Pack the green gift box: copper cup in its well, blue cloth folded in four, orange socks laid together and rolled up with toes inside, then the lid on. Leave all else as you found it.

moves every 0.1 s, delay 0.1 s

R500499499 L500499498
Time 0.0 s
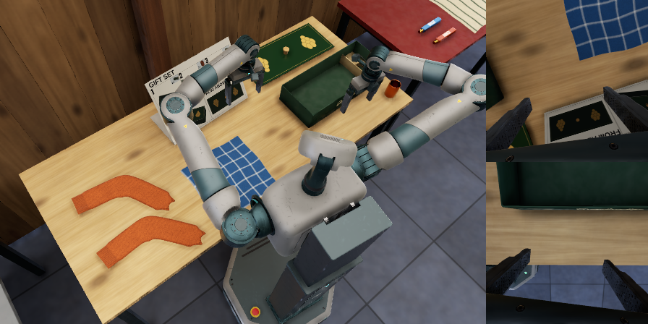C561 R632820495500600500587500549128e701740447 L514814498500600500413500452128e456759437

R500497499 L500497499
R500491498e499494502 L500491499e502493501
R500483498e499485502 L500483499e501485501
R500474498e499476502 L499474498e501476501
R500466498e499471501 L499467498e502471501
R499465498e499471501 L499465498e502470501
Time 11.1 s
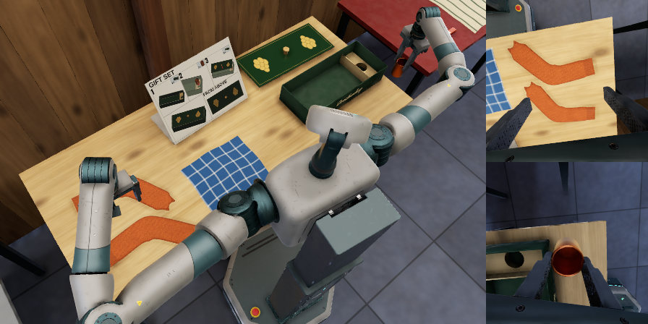C561 R693820555500600500538500408051e696754470 L417773356492600505419496441128e432729272

hold
R501498499500501500500
hold
R500499499
B499499501
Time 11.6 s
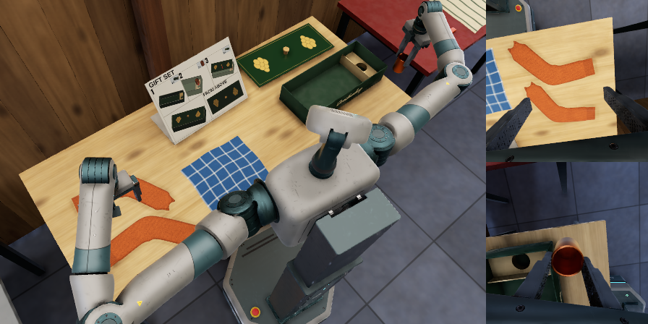C561 R693816557500600500535500406051e694753472 L417773356492600505419496441128e432729272

B495494510
B487485526
B478475543
B471468555
B468464562
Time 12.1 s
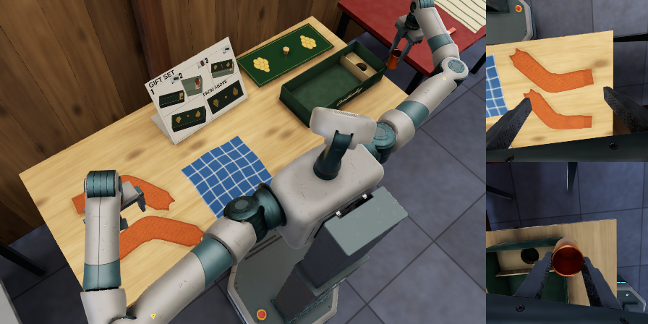C561 R685816564500600500541500409051e694753479 L424773344492600504424497436128e447729260

B468463562
B472467555
L497501502 B479475543
B488486527
hold
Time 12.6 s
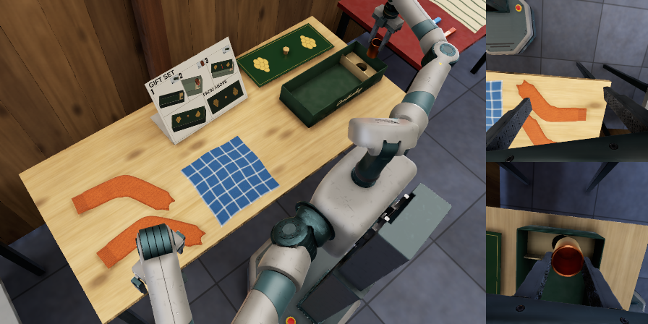C561 R666817580499600500559500419051e689754499 L456772311490599503439496421128e493729234

hold
R498497498501500500500
hold
hold
hold
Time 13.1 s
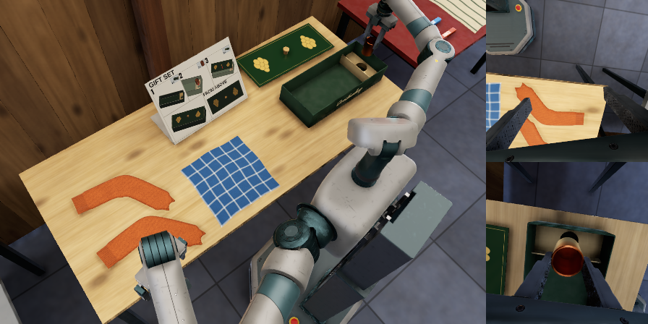C561 R661816581500600500561500420051e688754500 L456773308491600502440497420128e496729232

hold
hold
hold
hold
hold
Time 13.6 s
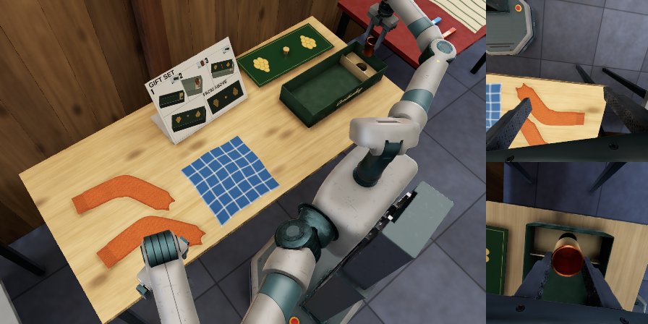C561 R662816581500600500561501420051e688753500 L457773308491600502440496420128e496729232

hold
R500506497
R499514495
R499525495
R499533496
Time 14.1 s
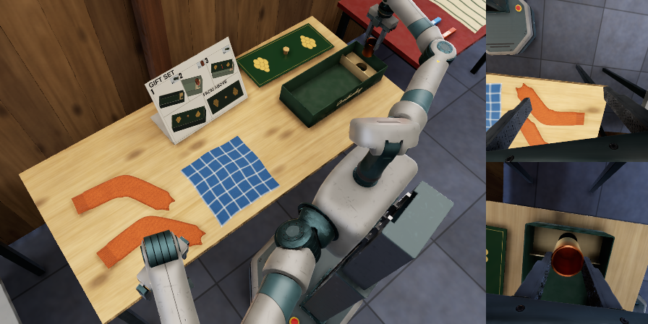C561 R662818581500600500561500420051e689754500 L457773308491600502440496420128e496729232

R500539497
R500540498
R500535498500500500500
R500526499
R501515499
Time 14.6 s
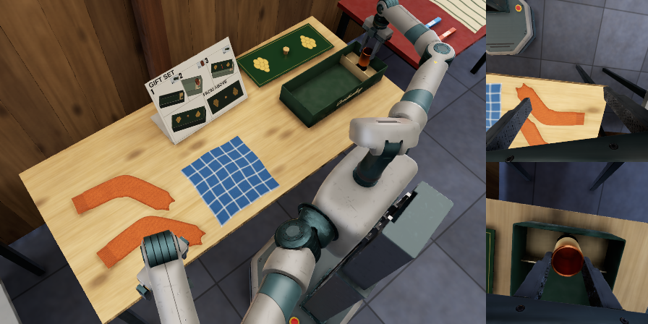C561 R662833580500600500561500420051e689756500 L457773308491600502440496420128e496729232

hold
hold
hold
hold
R500500499
R499502499
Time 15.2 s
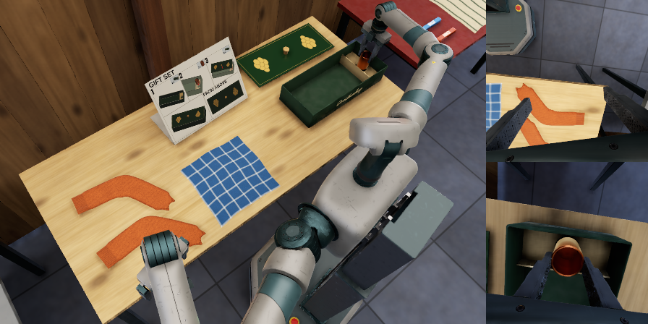C561 R662837580500600500561500420051e689757500 L457773308491600502440496420128e496729232

R499506499
R499509499
R500512499
R500514499
R500515499
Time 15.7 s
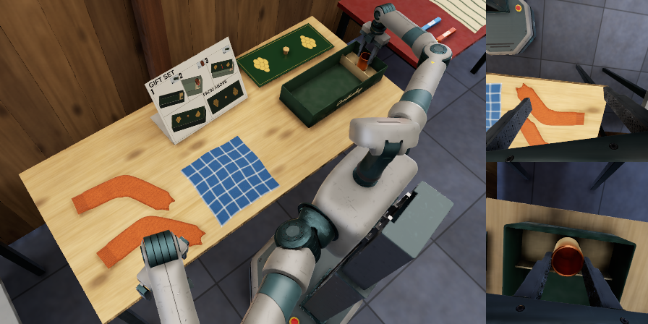C561 R662840580500600500561500420051e688758500 L457773308491600502440496420128e496729232

R500514499
R500510499
R500505499
hold
hold
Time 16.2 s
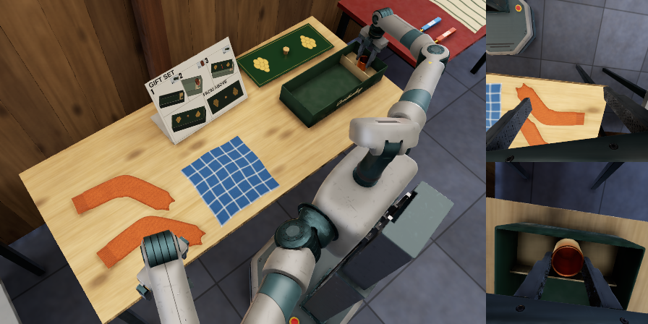C561 R662845580500600500561500420051e687759501 L457773308491600502440496420128e496729232

hold
R501501499500500500526
hold
hold
hold
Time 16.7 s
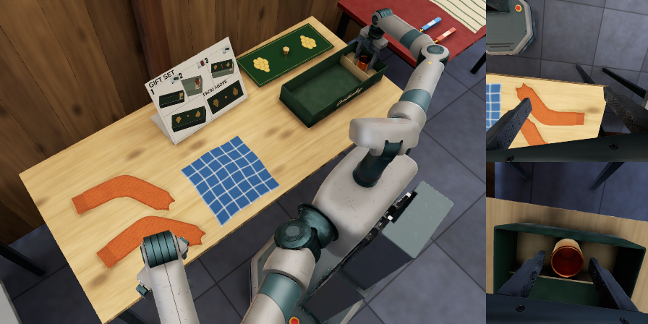C561 R662846580500600500561500420077e687760501 L457773308491600502440496420128e496729232

hold
hold
R500485499 L500510510500506500500e494494505
R500471499 L499522523499512500494e481498511
R500460499 L499538540498521499500
R498458497500499500500 L498549553497527499490
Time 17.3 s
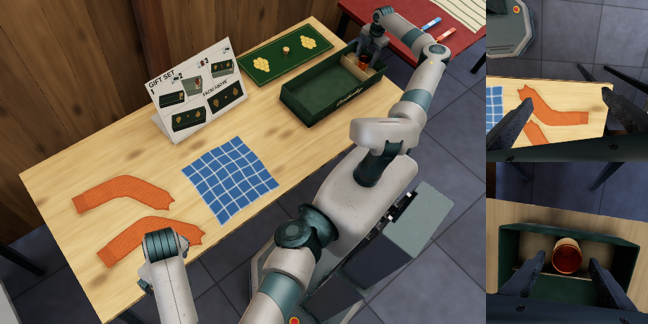C561 R662841580500600500561500420077e688759500 L457776312491600502434496425122e494728233

R488467489500493500500 L498557561497531499500
R476477478500486500500 L498560564498533499490
R460485464500476500500 L499560565498534499500
R447487452500468500497 L499560565498534499489
R439488444500463500500 L499560566498534499500
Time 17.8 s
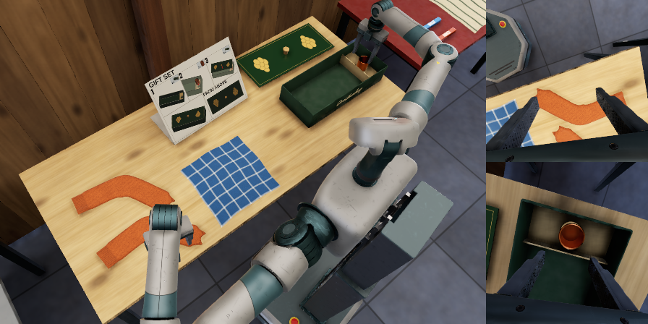C561 R653830573500600501573500432076e691756498 L456799337493600501409494459091e468748250

R434488440499460500497 L499560566498534499490e458570571
R434488439499460500500 L499560567499534499500e468555567
R433488439499459500497 L499559567499534499490e475548566
R433489439499459501500 L501558568499534499500e478537565
R433492438499459500497e478502514 L505556569499534499489e482535568
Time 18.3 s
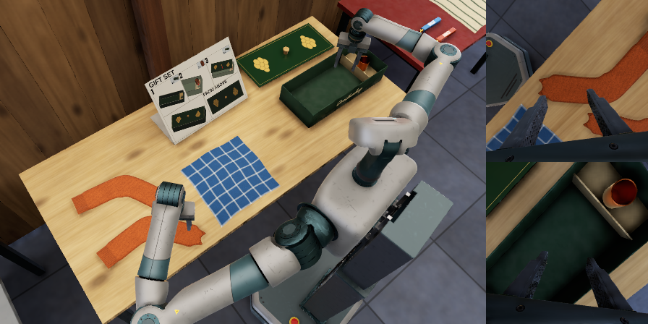C561 R627826551501600501598500479068e693755497 L456823363496600501400496505071e452775278

R432494438498459500500 L513547571499534500500e485533573
R432496439499459500497 L524536574500534499490e486524578
R432497439499459500500 L536522575500534499500e486512583
R433498439499459501497 L546510574500534499495e487500586
R433499439499459501500 L552501572500534499500e491494589
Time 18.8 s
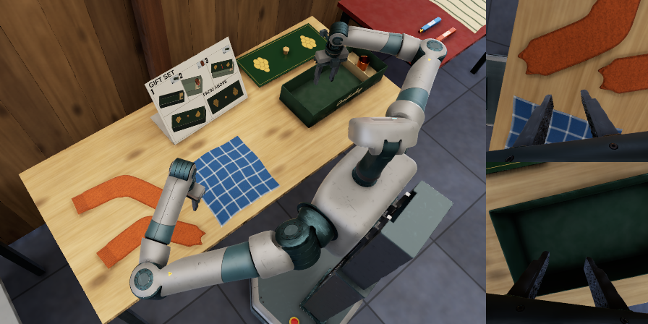C561 R600824529501600501594499534059e683756503 L464839392499600500413499549045e446787307

R433499438499459500500 L554498568500533499500e495488586
R433499438499460500500 L546500556500528499500e501492574
R432499438499460500494 L536504542500522499500e504497555
R432500439499460500500 L522505525501514499500
R432502438499459500500
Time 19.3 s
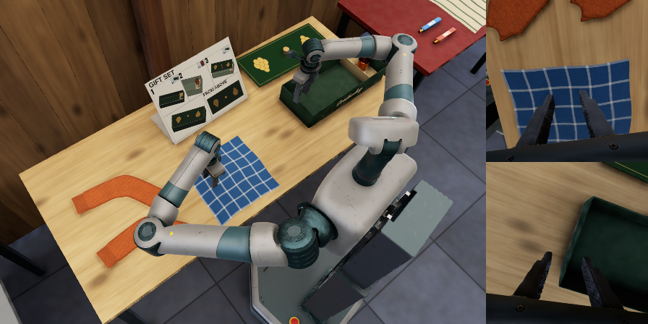C561 R573824506500600501562499578053e660760513 L483840415500600499439501579045e445784339

R433506439500460501500e414510508
R433510439500460501495e414512503
R434515440500460501500e413513497 L501499499500500500500
R435519441499460500497e412515491
R435521441499460500500e413515485
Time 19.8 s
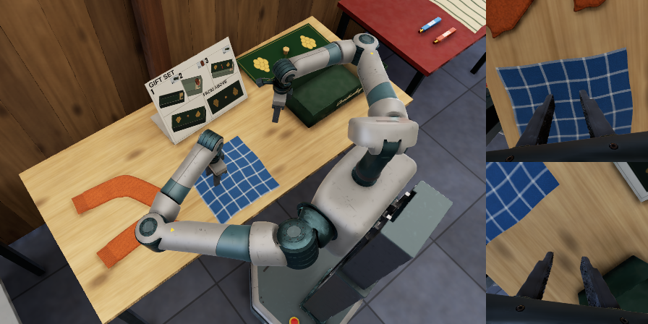C561 R546828483500600501512499599045e626764517 L484841417500600500442500582045e445785343

R435522441500459500500
R435522441500459501500
R438522442500461501500
R447519451500467501500
R459514462500474501500 L501499500
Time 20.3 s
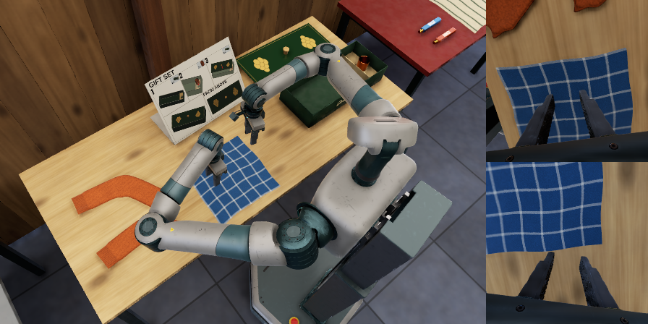C561 R519837461501600500458500591045e592770510 L484841417500600500442500581045e445784343

R475509476500484501500
hold
hold
hold
hold
